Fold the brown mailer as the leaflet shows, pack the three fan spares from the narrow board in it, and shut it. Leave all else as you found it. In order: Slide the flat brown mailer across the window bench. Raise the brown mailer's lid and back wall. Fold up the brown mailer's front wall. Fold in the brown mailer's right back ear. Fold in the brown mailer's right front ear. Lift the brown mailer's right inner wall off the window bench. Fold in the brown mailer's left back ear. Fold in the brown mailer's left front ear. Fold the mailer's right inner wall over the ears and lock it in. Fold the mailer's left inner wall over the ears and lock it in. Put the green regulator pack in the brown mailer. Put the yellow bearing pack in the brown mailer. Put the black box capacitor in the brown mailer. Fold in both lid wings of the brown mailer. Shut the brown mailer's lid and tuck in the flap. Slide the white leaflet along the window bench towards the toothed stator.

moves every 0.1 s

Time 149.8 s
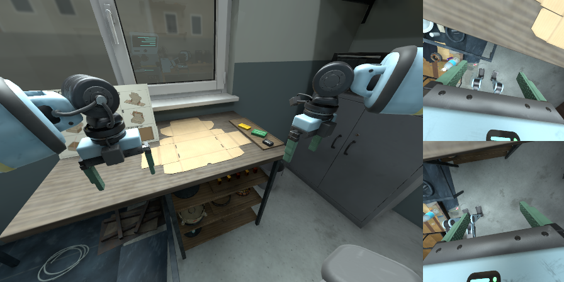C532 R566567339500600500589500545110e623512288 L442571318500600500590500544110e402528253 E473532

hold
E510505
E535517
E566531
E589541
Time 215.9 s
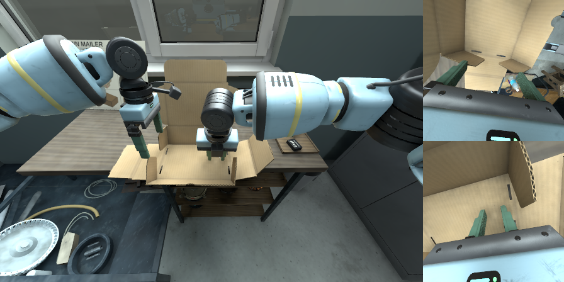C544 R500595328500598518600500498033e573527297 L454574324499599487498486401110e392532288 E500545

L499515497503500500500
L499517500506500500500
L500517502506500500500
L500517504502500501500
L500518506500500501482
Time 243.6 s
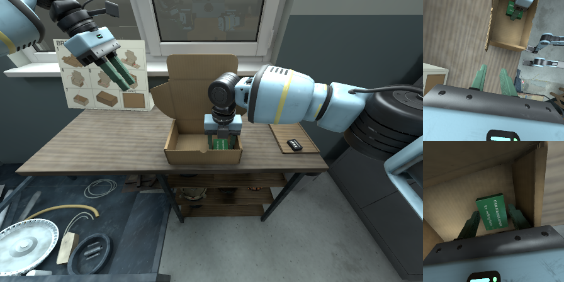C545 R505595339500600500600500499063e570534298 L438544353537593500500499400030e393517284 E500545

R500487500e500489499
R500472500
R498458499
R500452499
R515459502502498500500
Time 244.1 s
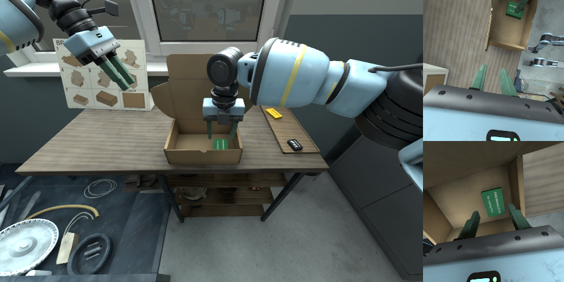C545 R504579339500600500600500499063e570525297 L438543353537593500500499400030e393517284 E500545

R533473505504497501500e529484492
R547488506505496501500
R553496506505496501500
R554500507505495501500
R554500509506495501500e544503482
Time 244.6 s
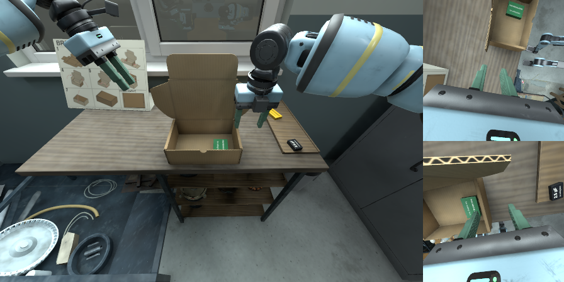C545 R528571342498600509600502507063e591522290 L438544353537593500500499400030e393517284 E500545

R552501513506495501500e539503481
R550501520507494501500e532505483
R544504530508494501500e521509490
R537505539508494501500e509509496
R530507546508493501500e499509502
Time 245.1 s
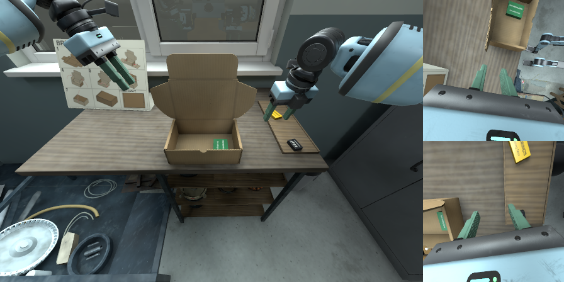C545 R553573355494597521598503518063e605526284 L438544353537593500500499400030e393517284 E500545

R525507550509493501500
R522508551509493501500
R521507551509493501500
R518506547508494501500
R516506542507495501500
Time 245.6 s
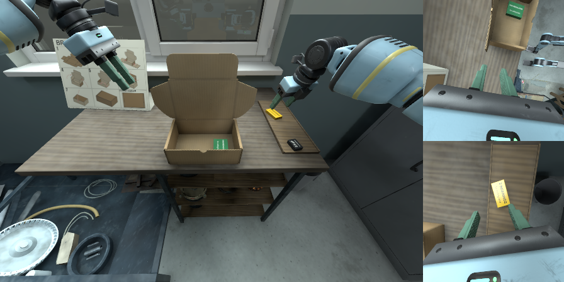C545 R566576381488593534595501531063e597532290 L438543353537593500500499400030e393517284 E500545

R512505533506496501500
R506503518
hold
hold
R499499500
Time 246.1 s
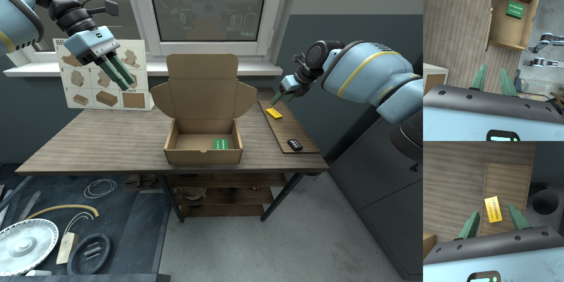C545 R569578390485591538594500535063e589534293 L438543353537593500500499400030e393517284 E500545

hold
hold
R500515499507498502493e524508491
R499530498513497505500e541518483
R501534496510498504500
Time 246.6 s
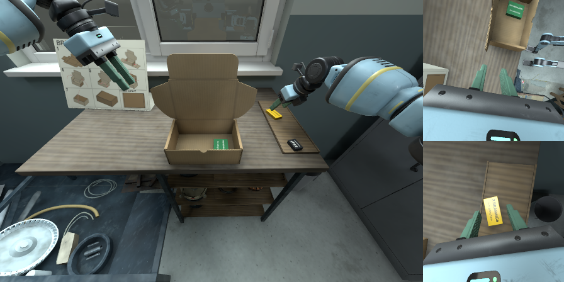C545 R569586390481586548593500537056e597537290 L438544353537593500500499400030e393517284 E500545

R499526498504499502500
R498515499501499501500
hold
hold
R500500500500500500475
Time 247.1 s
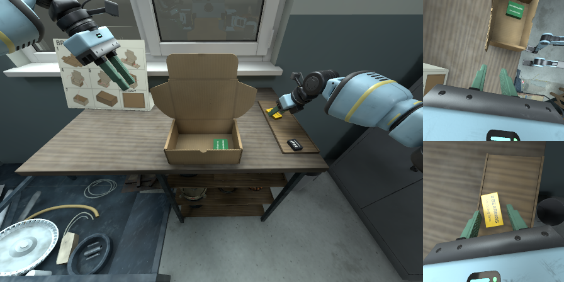C545 R569591389479585549592500538055e601542288 L438543353537593500500499400030e393517284 E500545

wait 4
R500500500500500500493
hold
hold
hold
R500494500
R500487500
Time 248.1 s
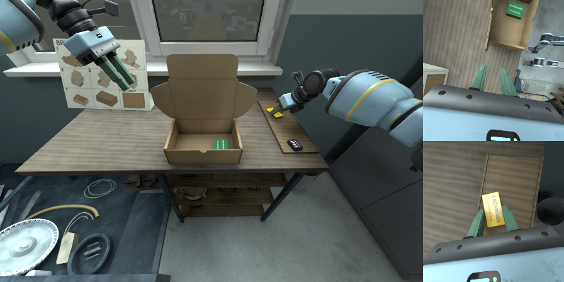C545 R568590389479585549592500538037e601541288 L438544353537593500500499400030e393517284 E500545

R500482500
R500483500
R500488500
hold
R500499500
hold
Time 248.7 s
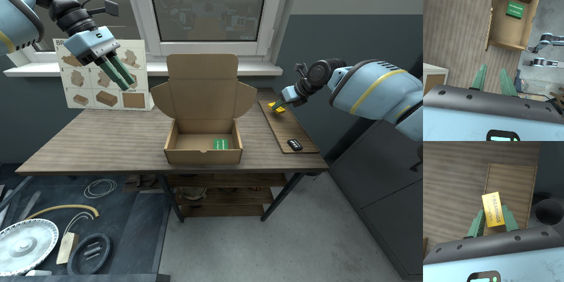C545 R569584389480585549592500538037e601539288 L438544353537593500500499400030e393517284 E500545

R500499499
R496497490500501500500
R491493478500504500500
R486489466500506500500e526488482
R482487457500507500500e527485479
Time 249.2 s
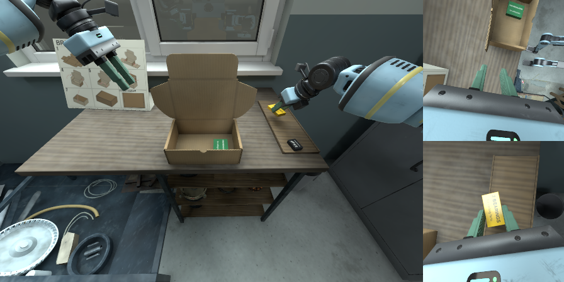C545 R564580378483584551595500532037e608536283 L438543353537593499500499400030e393517284 E500545

R479486451499507500500e523487481
R478485449499508501500e519488483 Le500496499
R475485449499509500500e513489487
R470485451499509500500e503487495
R462488459499508500500e492487505
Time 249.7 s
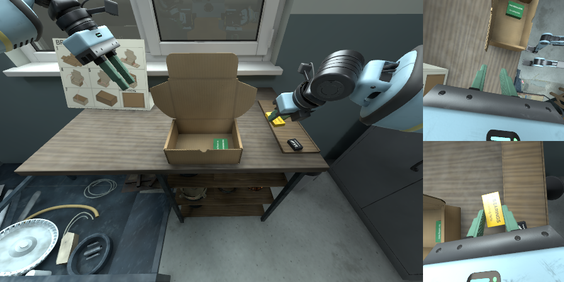C545 R550572352491584553599500517037e617529275 L438543353537593499500499400030e393516284 E500545

R452490470500507500500e479487516
R446495483499506500500e467490525
R442497494499505500500e456492530
R441498500500504500500e450492529
R440499502500504500500e446493526
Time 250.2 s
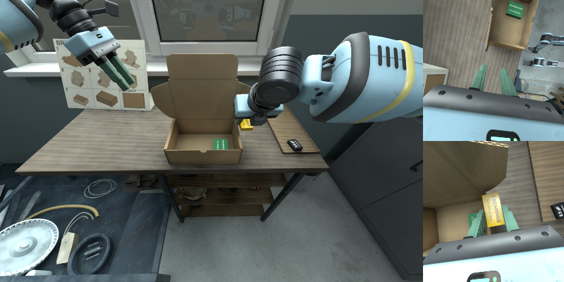C545 R521570346497585553600500506037e598524288 L438544353537593499500499400030e393516283 E500545

R441499503500504500500e444494522
R440500502500503500500e443497518
R443504502501503500500e444501513
R446511502501503501500e445505510
R462527502
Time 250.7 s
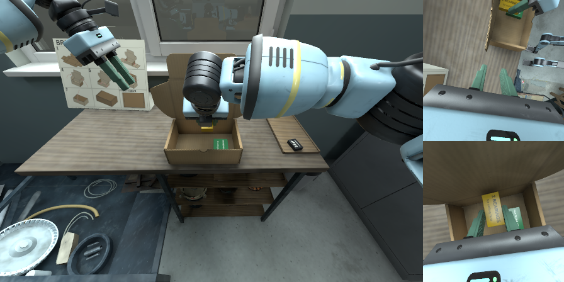C545 R490573347500585553600500500037e567523296 L438543353537593499500499400030e393516283 E500545

R483545501500501500500
R498550501
R501540500e499519502
R500523500
R500509499500500500512
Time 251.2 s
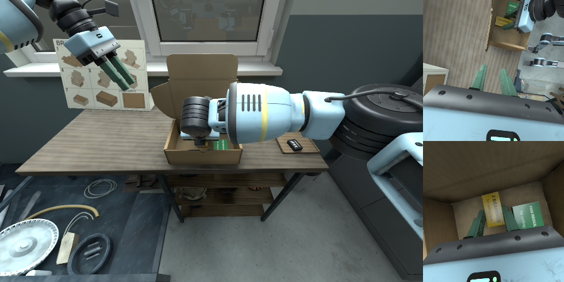C545 R488593347500585553600500499040e562534298 L438544353537593500500499400030e393516284 E500545

hold
hold
hold
R500497500
R500487500
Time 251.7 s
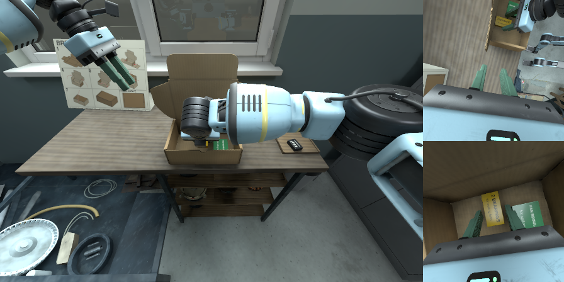C545 R488592347500585553600500499049e562534298 L438544353537593499500499400030e393516284 E500545

R501474500
R506461500
R514454500500500500505e516473495
R528460498499500500500
R540472496497500500500
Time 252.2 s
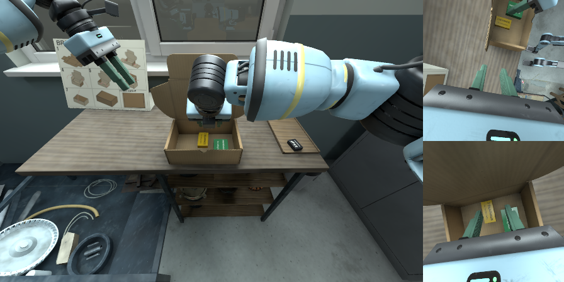C545 R497572346500585552600500499049e569524297 L438544353537593500500499400030e393516284 E500545

R549487495495499500500
R553497494494499500500e547498487
R554501494493500500500
R554500494493500500500
R554502493493499500500
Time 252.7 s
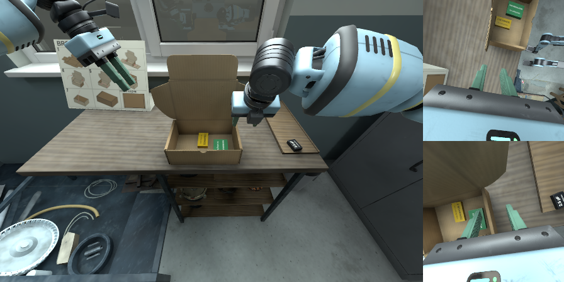C545 R526571344499591542600500500054e594524290 L438544353537593500500499400030e393517284 E500545

R554502493493499500500e540503478 Le500500499
R555503494492500499500
R555505495490500499500
R554508495487499500500
R553513496483498500500e519505486
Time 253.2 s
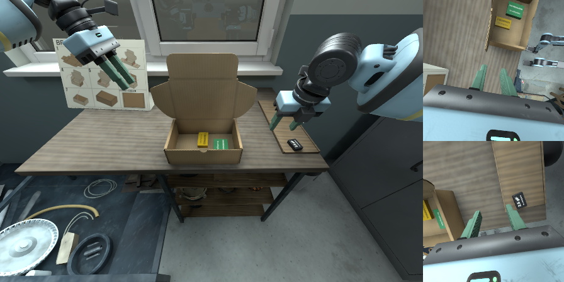C545 R555573340499597524600500502054e613527278 L438543353537593500500499400030e393516283 E500545

R552516497480498499500
R548516498480498499500
R530511498486499500500
R510504499
hold
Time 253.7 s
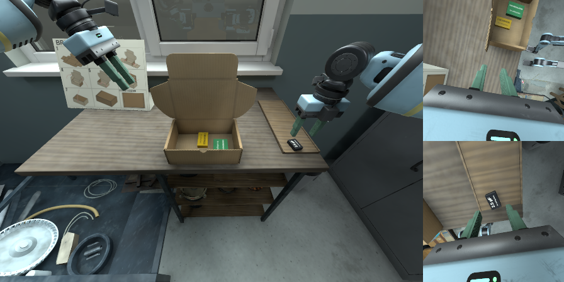C545 R571579339499600500600501504054e616529276 L438543353537593500500499400030e393516283 E500545

hold
hold
hold
R501516503500490499494
R501532505500482499500
R501534504500487500500
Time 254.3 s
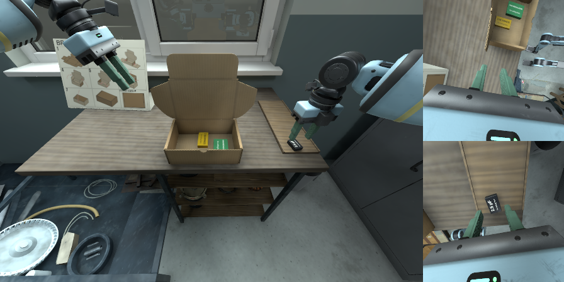C545 R572585340500600500598500517048e616532277 L438543353537593500500499400030e393516283 E500545

R501525502501495500475
R501514500501498500500
R500505500
hold
hold
R500502500500501500493
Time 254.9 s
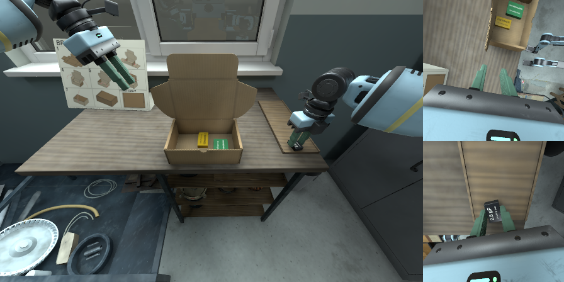C545 R572592341500600500597500523029e616536277 L438543353537593500500499400030e393516283 E500545

R500503500500501500504
hold
R500501500e499497501
R500495500e500493499
R500488500
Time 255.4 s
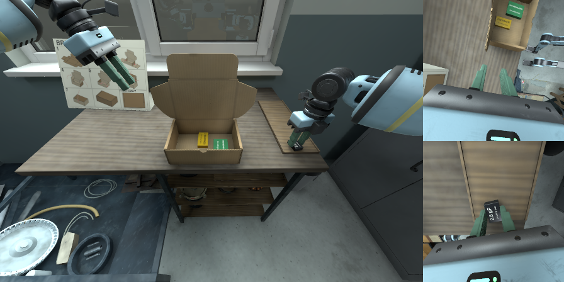C545 R572592341500600500597500522029e616535277 L438544353537593499500499400030e393516283 E500545

R500483500
R500483500
R500489500
hold
hold
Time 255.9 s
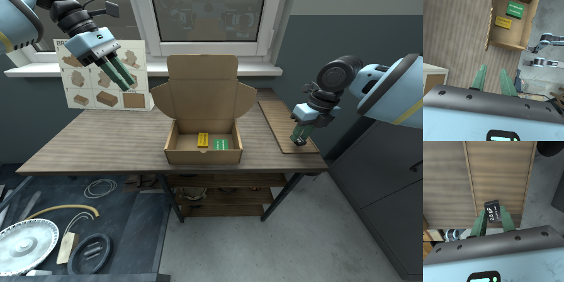C545 R572586341500600501598500522029e616532277 L438544353537593499500499400030e393516283 E500545

R489493500500502500500
R476485500500504500500
R463478500500506500500
R455475499500508500500
R450478499499508500500e471485518
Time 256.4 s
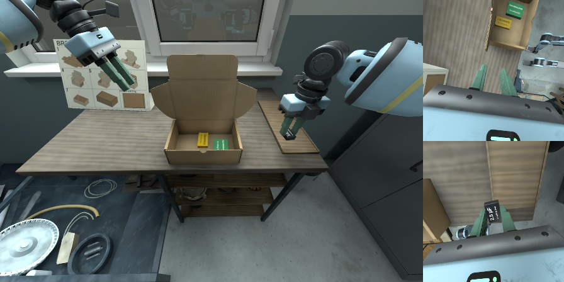C545 R557577341500600501599500513029e608529282 L438544353537593500500499400030e393516283 E500545

R447483498499506500500e468485518
R445489497500505500500e466490518
R444493497e464494517
R445498496500502501500e462496516
R445500496500502501500e461498514
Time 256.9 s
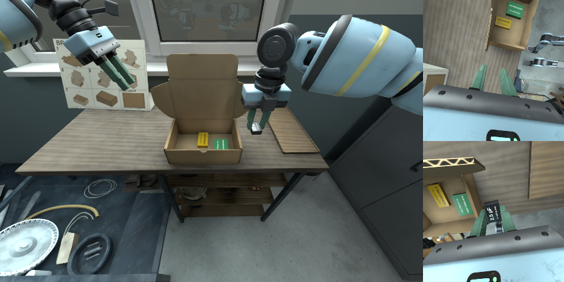C545 R528571339500600500600500505029e589523292 L438543353537593500500499400030e393516283 E500545

R444500496500502500500e457498513
R444500496500502500500e454498511
R444500496e453498508
R444500496500502501500e451499505
R444500496e450500502
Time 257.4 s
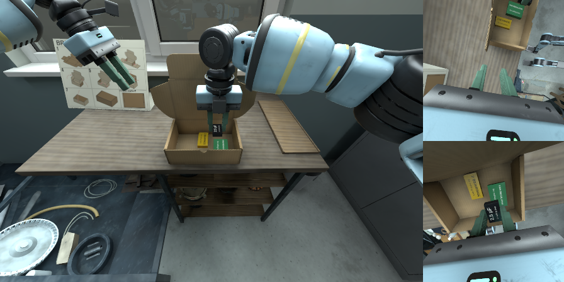C545 R498571337500600500600500501029e563522297 L438544353537593500500499400030e393516283 E500545

R445501496501501500500e448500499
R450510497501501500500
R459521498501502500500
R477538499
R493548500
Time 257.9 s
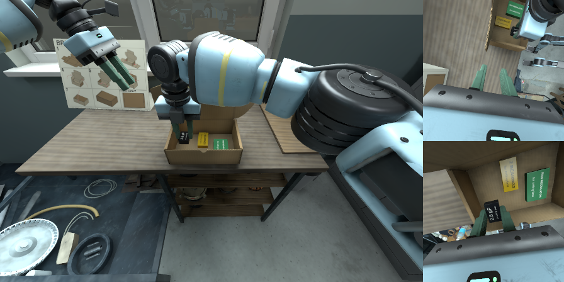C545 R474580335500600501600500499029e541528296 L438544353537593500500499400030e393516283 E500545

R500543500
R501530500e502513502 L500500500
R500515500
R500505500500500500512
hold
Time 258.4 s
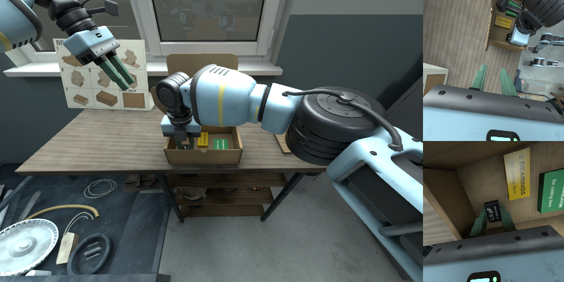C545 R474593335500600501600500499031e541534296 L438543353537593500500499400030e393516283 E500545

hold
hold
hold
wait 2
R500485500
R502469500
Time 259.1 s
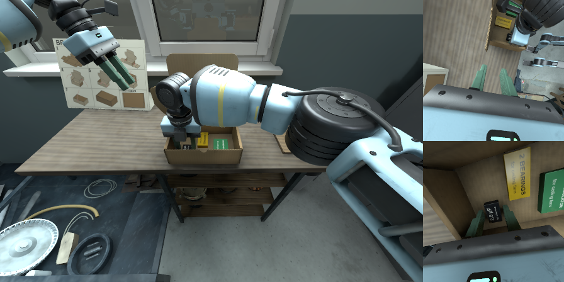C545 R474592335500600501600500499041e541533296 L438543353537593499500499400030e393516283 E500545

R509455500
R518448500500498501500e519471499
R532452502501491502500e535473501
R544462504503483503489e550480500
R552470505504478504500
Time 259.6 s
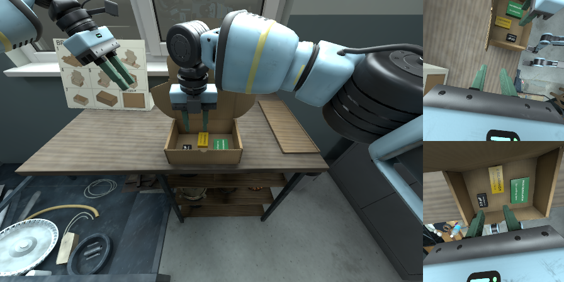C545 R487568336497600503599503512037e556521296 L438543353537593500500499400030e393516283 E500545

R555473506505476505500
R555475506505474505500
R554476506505473504500e553498488 L502499501
R552475509505471505500e545497487 L511497504
R548474514506468506500 L520494507
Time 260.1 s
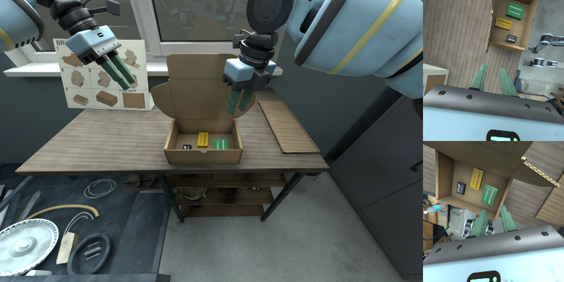C545 R514556339486599508584508553030e586519292 L438543353537593500500499400030e395515284 E500545

R536475521507464507500 L525493509
R521477527507462507500 L525493510500501500500
R509480531508462507500 L523493510
R503482532508463507500 L522494509
R501486527507468506500 L516495506
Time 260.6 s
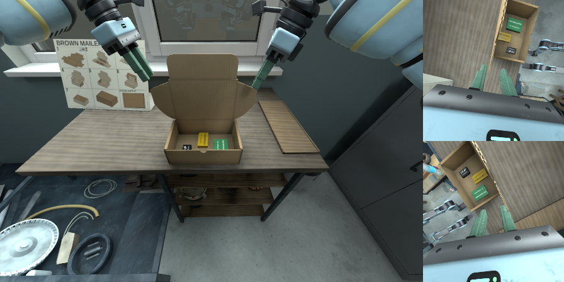C545 R528542354466594503524506597030e585520292 L452539358537593499499499400030e409513290 E500545

R499489520506476504500
R499493512504486502500
hold
hold
hold
